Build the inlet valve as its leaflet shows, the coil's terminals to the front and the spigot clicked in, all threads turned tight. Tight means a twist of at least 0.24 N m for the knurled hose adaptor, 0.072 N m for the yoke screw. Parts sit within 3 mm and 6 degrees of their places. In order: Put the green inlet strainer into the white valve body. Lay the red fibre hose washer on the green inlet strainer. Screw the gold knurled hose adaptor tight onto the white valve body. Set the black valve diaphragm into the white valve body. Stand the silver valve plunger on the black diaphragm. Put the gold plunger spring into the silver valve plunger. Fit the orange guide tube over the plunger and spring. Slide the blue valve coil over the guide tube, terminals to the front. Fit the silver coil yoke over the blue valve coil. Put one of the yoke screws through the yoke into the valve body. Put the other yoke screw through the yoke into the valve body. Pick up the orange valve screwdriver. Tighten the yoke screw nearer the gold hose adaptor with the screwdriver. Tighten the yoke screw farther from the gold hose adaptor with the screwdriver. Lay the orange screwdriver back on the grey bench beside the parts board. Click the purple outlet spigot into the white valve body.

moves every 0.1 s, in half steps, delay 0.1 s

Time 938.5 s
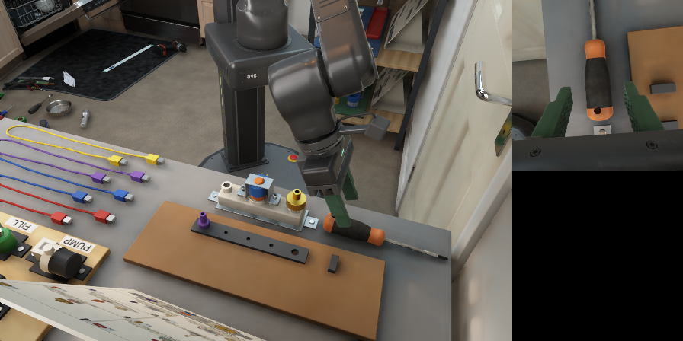C542 R537620353540591485464500407052e517503429

R501536503
R504532500
R508524498
R510520499
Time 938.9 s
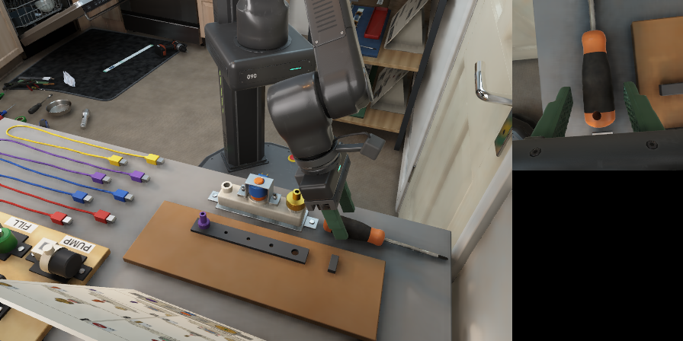C542 R537628352540591485464500407052e518507426

R509516500
R504510500
R502502501
hold
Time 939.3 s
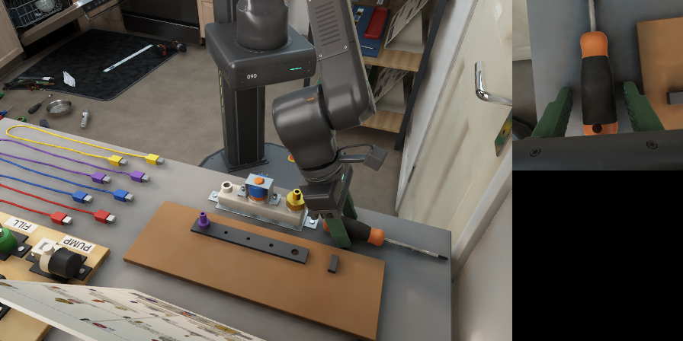C542 R539631352540591485464500407052e519509425

R501498503500500500460
R502498501500500500460
R500498500500500500460
hold
R499498502500500500460
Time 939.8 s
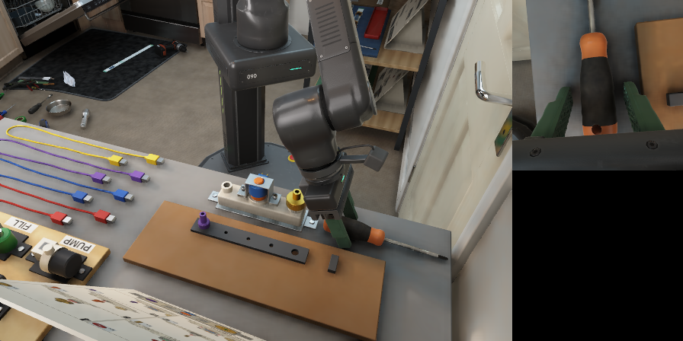C542 R539631352540591485464500407040e519509425

R501498503500500500467
hold
hold
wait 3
R499476502
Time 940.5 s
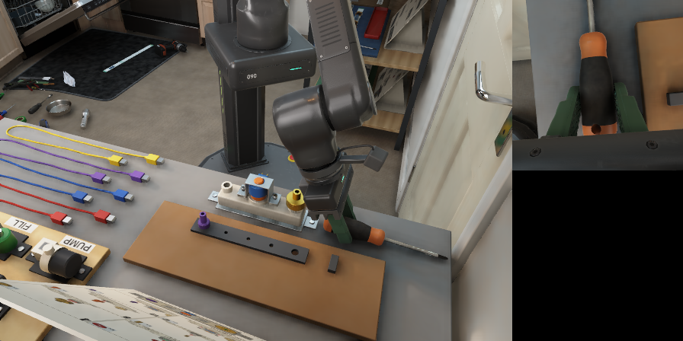C542 R539631352540591485464500407033e519509425

R499450502
R499428502
R499418502499498502500
R493420501501490505500
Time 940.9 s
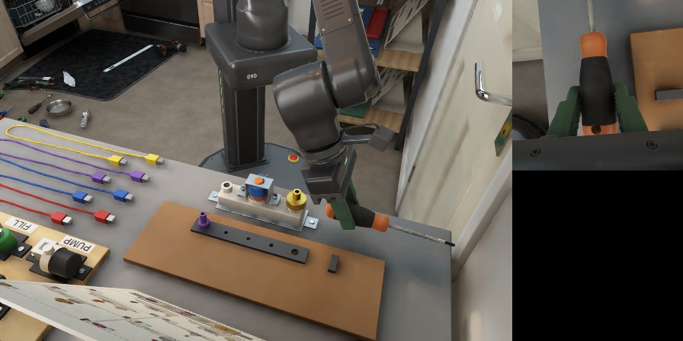C542 R539617352539591485465500406033e518501430

R485428498503482511500
R478446494504474514500
R474460492504468518500
R472474493503468520500
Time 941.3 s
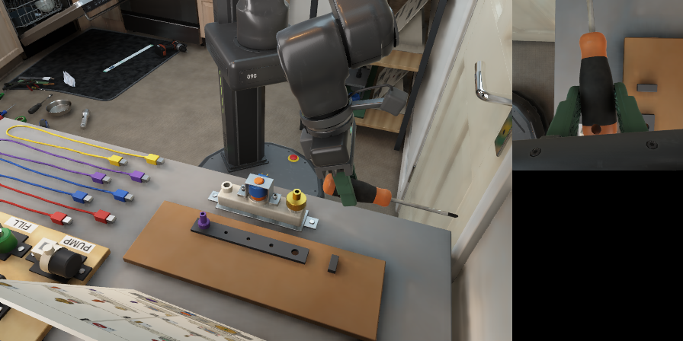C542 R534605351531595494483500401033e518498433

R472478493501468519500
R472478493501468519500
R470478492501468519500
R471478490498468520500
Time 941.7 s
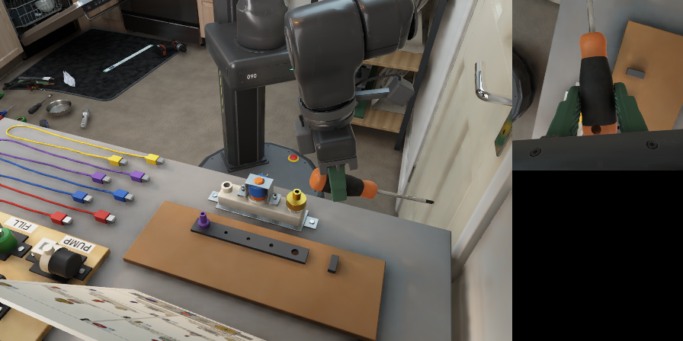C542 R528601349518598501507500400033e518500431

R471478490496468519500
R473476491496468519500
R471476490494468519500
R472478489492468518500
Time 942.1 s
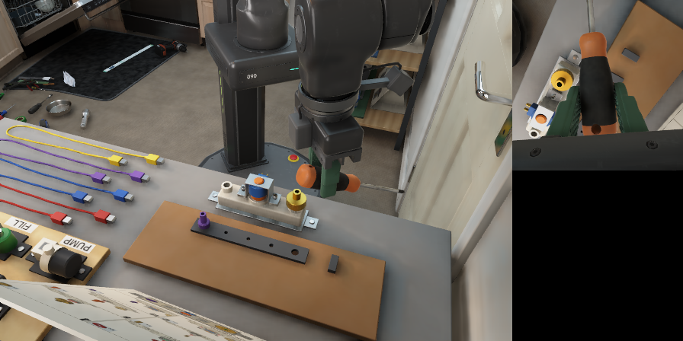C542 R521596346503600501531500405033e519500431

R472476489492468518500
R470476488492468518500
R473476487490468517500
R473476487489468515500
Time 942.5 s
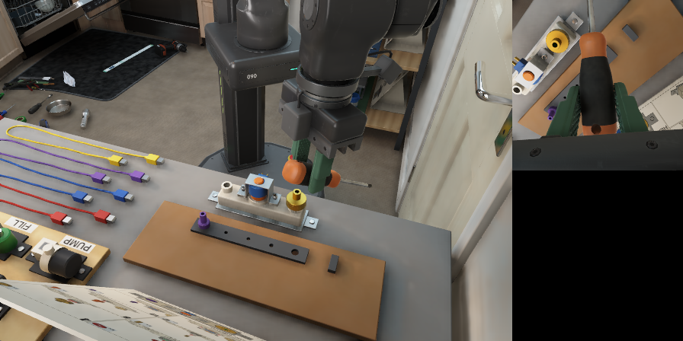C542 R515591343490599494553500416033e520498433

R473474487488468514500
R473476487487468515500
R474476485487468515500
R474474485486468513500
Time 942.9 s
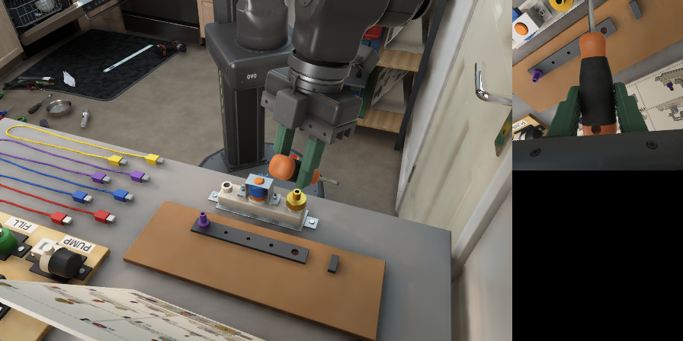C542 R509586340482597481573500431033e519495436

R474476485484468512500
R476476486482470511500
R477478484482470511500
R477488484483468509500
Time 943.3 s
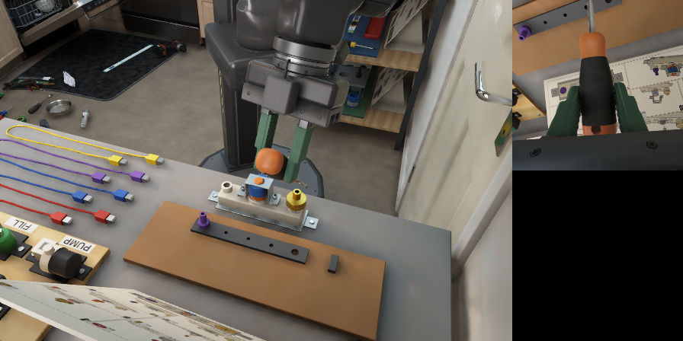C542 R504582336480592465587500450033e516490441

R479502488484470507500
R486522492488480505500
R495538497494490503500
R500548500
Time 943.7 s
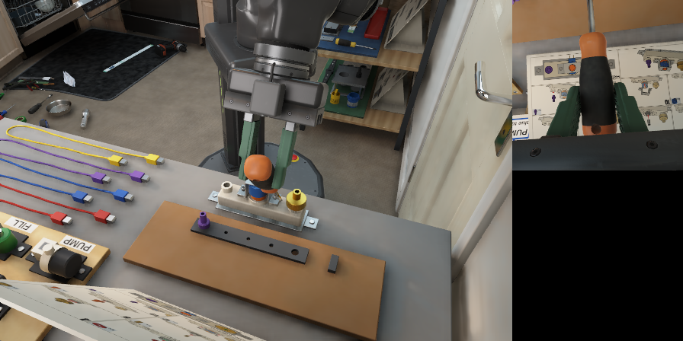C542 R500586334483588455594500465033e514490440

R501546503
R500542504
R500532504
R501518503
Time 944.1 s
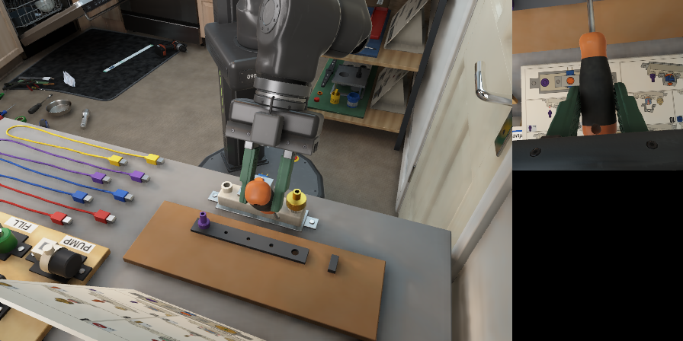C542 R500596334483587455594500465033e515493437

hold
R501498503
hold
R501498503500500500507
R501500505
R503500511
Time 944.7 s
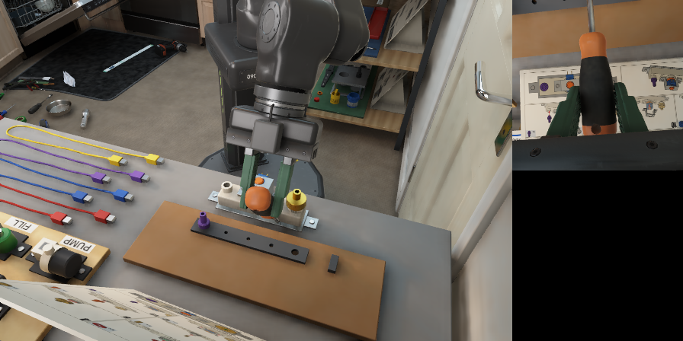C542 R500597334483587455594500465033e515494436

R504496518506500497500
R507490525515500495500
R511488529520498493500
R513488533520498493500
